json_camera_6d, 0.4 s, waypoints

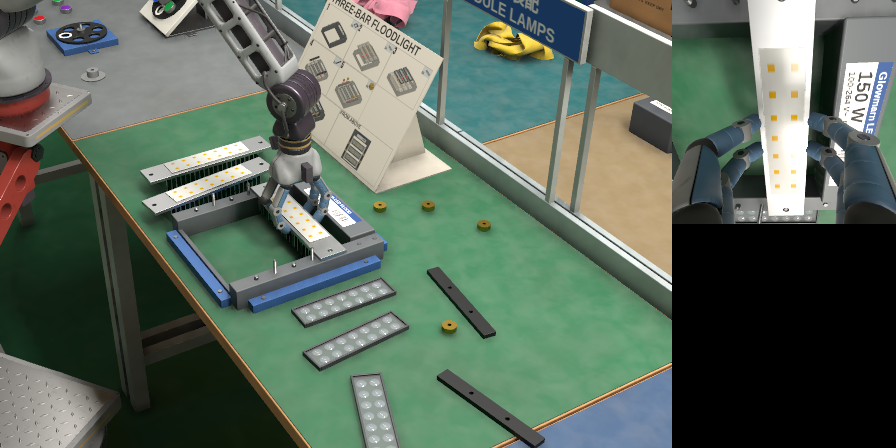R -74 -13 1942, 0 83 56, 86 -29 43, 47, tips 18 -31 146, 18 32 146, -18 32 146, -18 -31 146. Base. Camera 1128, 0 -83 -56
{"arm": {"position": [-0.074, -0.013, 1.942], "rotation": [-0.514, -0.482, 0.709, 0.858, -0.285, 0.428], "gripper": 0.047, "thumb": [0.018, -0.031, 0.146], "index": [0.018, 0.032, 0.146], "middle": [-0.018, 0.032, 0.146], "ring": [-0.018, -0.031, 0.146]}, "base": [0.000, 0.000, 0.000]}

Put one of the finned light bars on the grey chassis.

{"arm": {"position": [-0.074, -0.013, 1.942], "rotation": [-0.514, -0.476, 0.714, 0.858, -0.282, 0.430], "gripper": 0.049, "thumb": [0.018, -0.032, 0.146], "index": [0.018, 0.034, 0.146], "middle": [-0.018, 0.034, 0.146], "ring": [-0.018, -0.033, 0.146]}, "base": [0.000, 0.000, 0.001]}
